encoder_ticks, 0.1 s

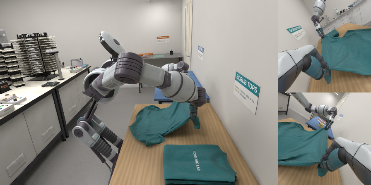R joints -17 132 28 104 -10 38 94, 688 -213 175, 2 17 -99, 17 97 17, 0, tips 22 46 154, 31 64 155, 6 61 153. L joints 81 54 -38 104 103 -77 -42, 690 222 178, 3 -17 -99, -17 97 -17, 0, tips 23 -46 154, 31 -63 155, 7 -58 153. Torso joints 390. Base. Camera 490 -1328 763, -13 93 -35, 99 11 -7
1851,3546,2370,3231,1940,2484,3118,0,22,46,154,31,64,155,6,61,153,2970,2666,1619,3227,3225,1174,1566,0,23,-46,154,31,-63,155,7,-58,153,390,0,0,2048

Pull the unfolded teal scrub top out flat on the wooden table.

1817,3557,2385,3200,1948,2488,3101,0,26,87,136,28,37,143,7,53,148,2970,2650,1612,3200,3212,1173,1548,0,26,-82,137,28,-37,143,7,-49,148,390,0,0,2048
